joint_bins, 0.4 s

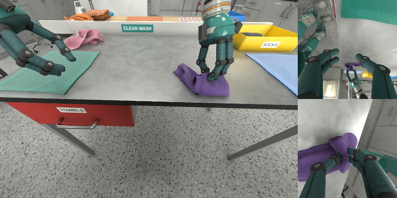R joints 98 49 -115 80 124 -79 -155, 413 -249 851, -47 -8 -88, -87 -15 48, 5, tips 0 -18 145, 12 5 147, -12 4 148. L joints 78 65 -80 89 125 -60 -165, 469 162 902, -12 -57 -82, 98 -21 0, 41, tips 0 29 146, 12 -28 147, -12 -28 147. Torso joints 482. Base. Head -10 48. Camera 186 -14 1036, 66 -12 -74, -17 -98 0

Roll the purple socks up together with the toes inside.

117 103 133 77 139 97 108 0 128 128 128 128 128 128 128 128 128 128 128 128 128 128 128 128 82 128 128 128 128 128 128 128 128 128 128 128 128 128 128 128
